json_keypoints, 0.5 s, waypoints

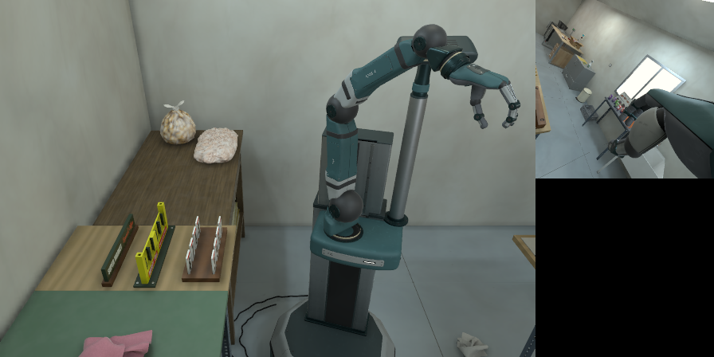R 281 323 1444, 23 35 -91, 57 71 42, 40, tips 15 19 124, 21 74 126, 4 74 125. Base. Camera 1218 105 1803, -81 -27 -52, -31 95 -1
{"arm": {"points": [252.6, 280.4, 1552.4, 263.8, 301.7, 1431.1, 297.7, 343.8, 1456.2], "thumb": [15.1, 19.1, 124.5], "index": [21.1, 73.5, 125.7], "middle": [4.1, 73.7, 125.4]}, "base": [0.0, 0.0, 0.000]}

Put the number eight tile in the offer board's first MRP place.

{"arm": {"points": [350.8, 260.3, 1488.6, 370.2, 278.4, 1369.7, 400.8, 302.8, 1386.0], "thumb": [15.1, 29.4, 123.5], "index": [21.1, 62.2, 124.7], "middle": [4.1, 65.0, 124.4]}, "base": [0.2, 0.0, 0.000]}
